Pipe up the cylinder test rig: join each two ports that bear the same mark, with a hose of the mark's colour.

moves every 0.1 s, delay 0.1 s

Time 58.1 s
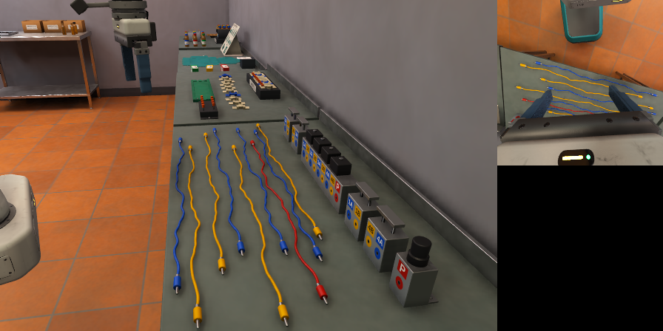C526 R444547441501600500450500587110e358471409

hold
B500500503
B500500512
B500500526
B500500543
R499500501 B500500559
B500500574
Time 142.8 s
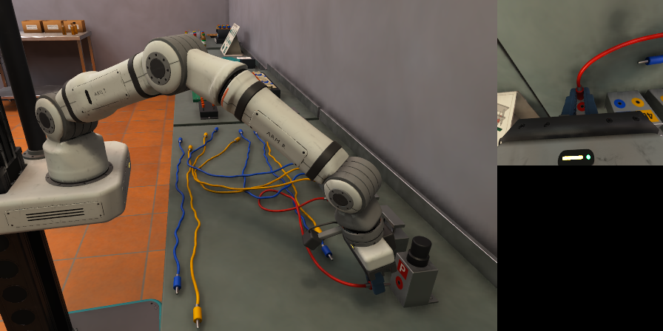C526 R563624378534594505485500599013e469532419

hold
R500500500
hold
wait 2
R502499501500499500500
R506498502
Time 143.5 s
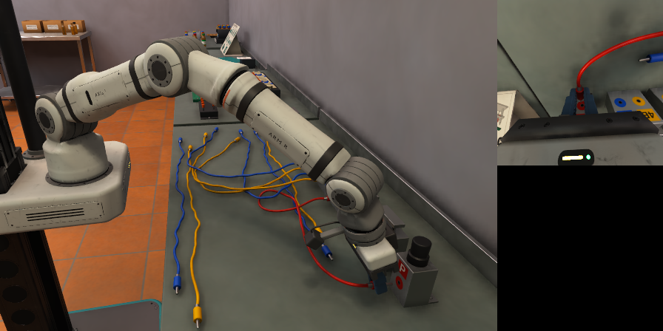C526 R563624378534594505485500599013e470533419

R509499502
R510499502
R511499502
R512499502
R513499502
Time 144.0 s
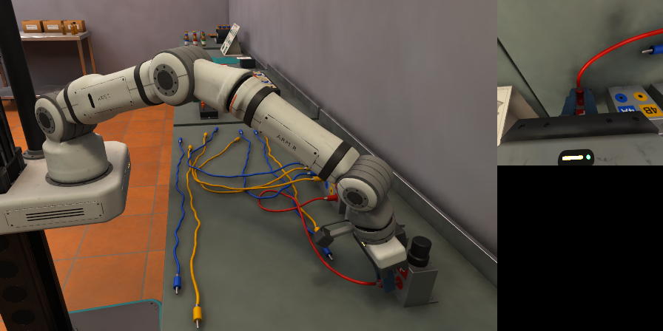C526 R568624379533594505484500599013e472537419

R514499502
R517498502
R521498503
R522498503
R521498503
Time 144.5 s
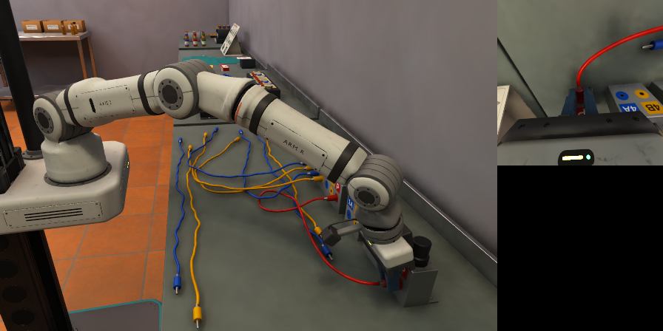C526 R569624380530595506484499599013e474543419

hold
hold
R515498502
R509498501
R504498501
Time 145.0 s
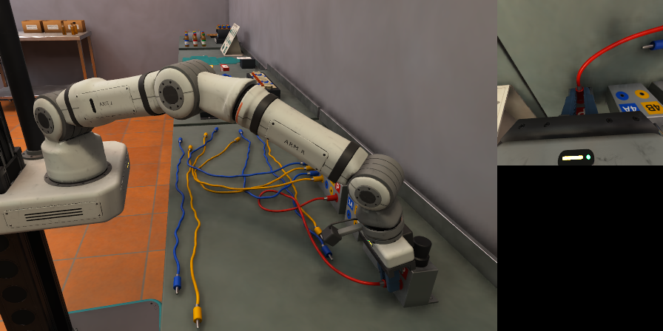C526 R569624380530595506483499599013e474543419

R499498500
hold
hold
hold
hold
R500498500500500500510
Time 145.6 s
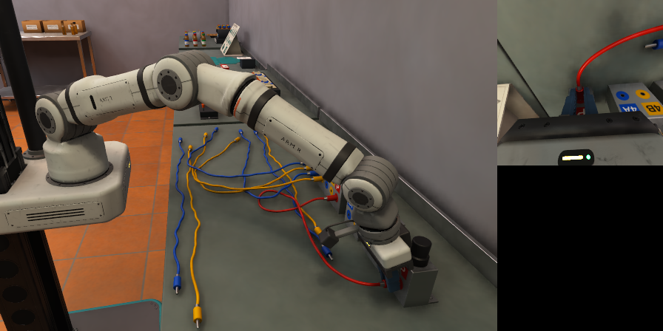C526 R570624380534594505484500599013e473539420

R500498500500500500508
hold
hold
hold
hold
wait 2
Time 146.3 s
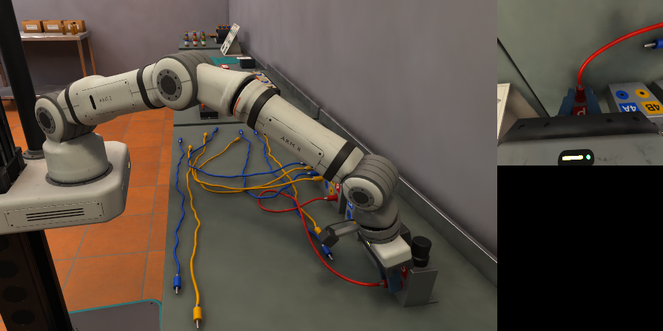C526 R570623380534594505484500599021e473539420

R498500499
R496499499
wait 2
R500500500
R500500500500500500479
hold
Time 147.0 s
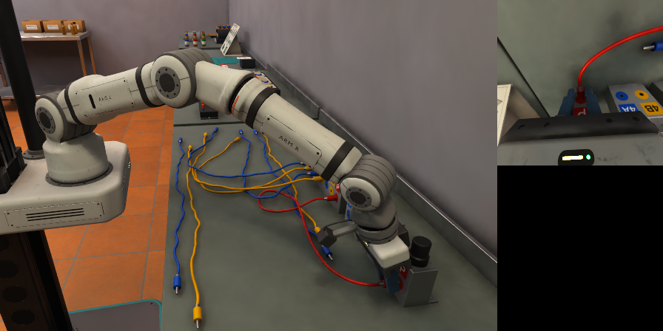C526 R569623379534594505484500599021e472538419

hold
hold
hold
hold
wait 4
R504500501
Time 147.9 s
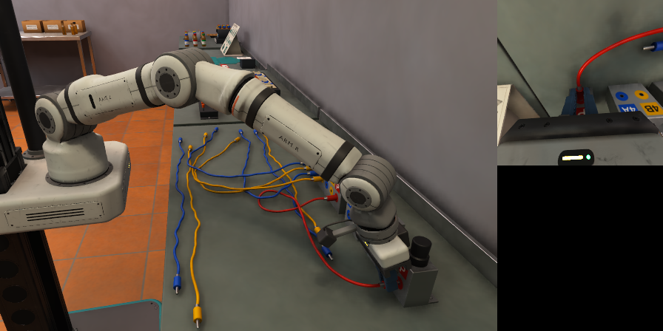C526 R569623380534594505484500599013e472538419

R507500501
R511500502
R514500502
R517500503
R517500503
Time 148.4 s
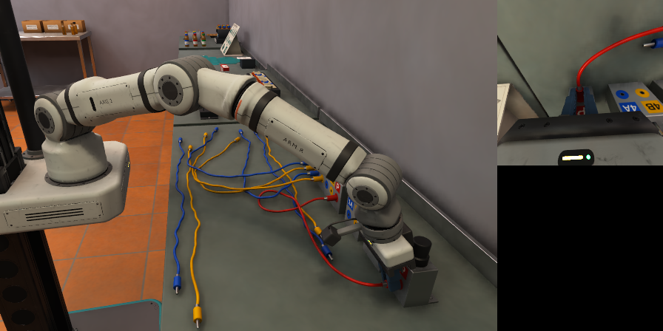C526 R570623380531595506484500599013e474541420

R517500503
R518500503
hold
hold
R512500502
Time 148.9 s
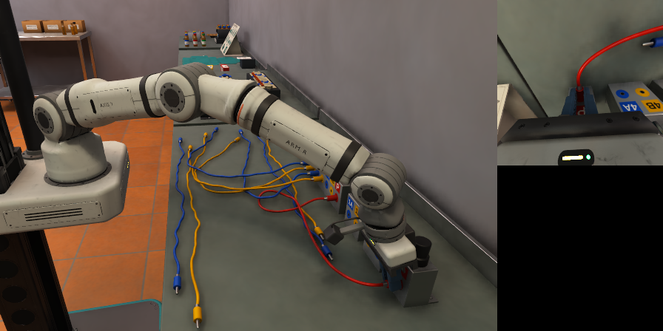C526 R570623380530595506484499599013e475545419

R506500501
R501500500
R497500500
hold
R497499500
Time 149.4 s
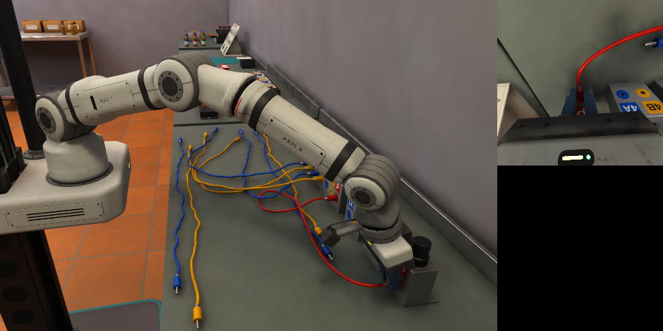C526 R570624380534594505484500599013e473540420

hold
hold
R499499500500500500500
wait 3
R500499500
hold
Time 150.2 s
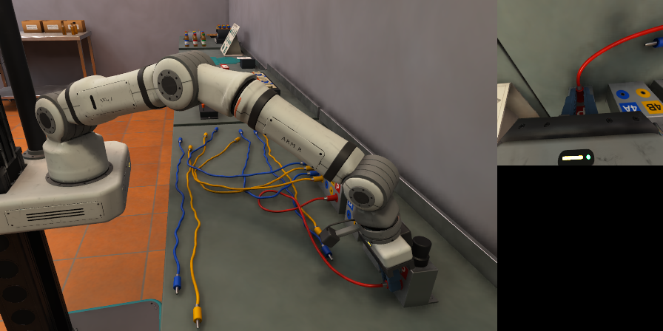C526 R570624380534594505484501599013e473539420

hold
hold
R500500500500500500511
hold
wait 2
R498498500
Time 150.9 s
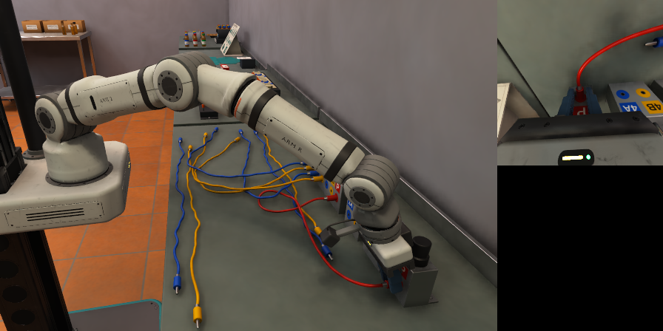C526 R570624380534594505484500599024e473539420

R494490499
R490482499
R486477504501504500500
R485478510501509500500
R486483516500514500500
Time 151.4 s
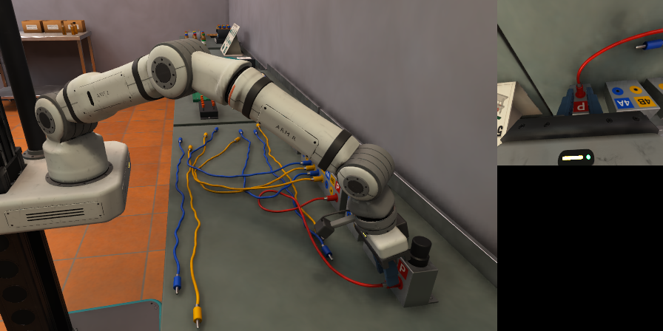C526 R567618380534594505486500599024e470532420

R487489519499518500500
R489494521500520500500
R490496522500520500500
R491498522500520501500
R491499523500520501500
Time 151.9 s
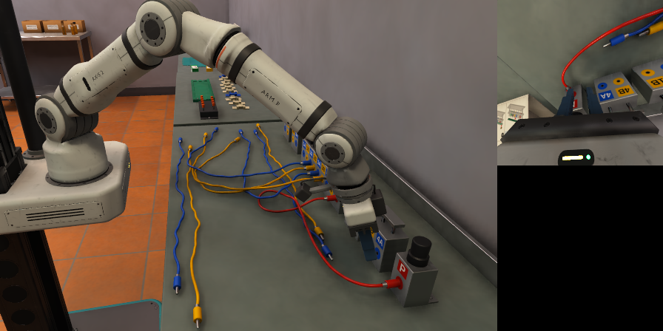C526 R560612389534594494517500599024e465516429

R491500523500521500500
R491500522500521500500
R492499522500520500500
R492500522500520501500
R491500523500521500500
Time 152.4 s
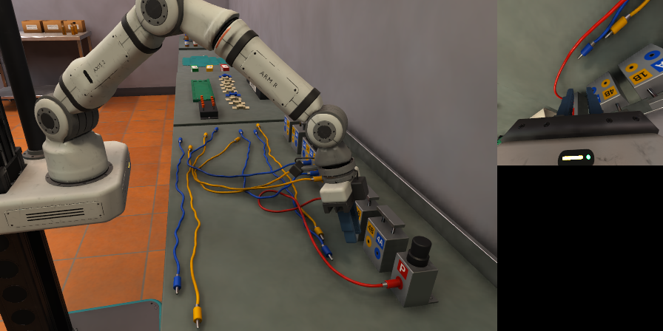C526 R556612401530594483551500586024e464509439

R491500523500521500500
R491500522500520500500
R491501522500520501500
R491503523500521500500
R491503522500521500500
